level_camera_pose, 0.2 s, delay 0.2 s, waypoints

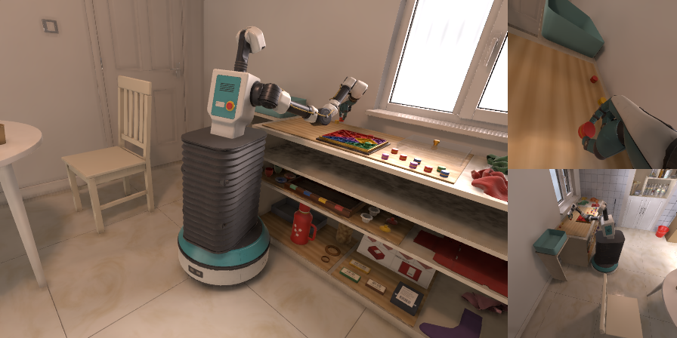R 593 327 1685, 0 100 2, -13 -2 99, 14, tips 15 28 124, 15 68 125, 7 45 65, -10 42 58, -21 41 52. Base. Camera 1215, 3 40 92, 100 -7 0
R648582671500600502487498599014t500500500i500500500m500500500r500500500l500500500 B500500500

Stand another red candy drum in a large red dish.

R643582642499600502455498589000t501506499i501494499m500499501l501500501
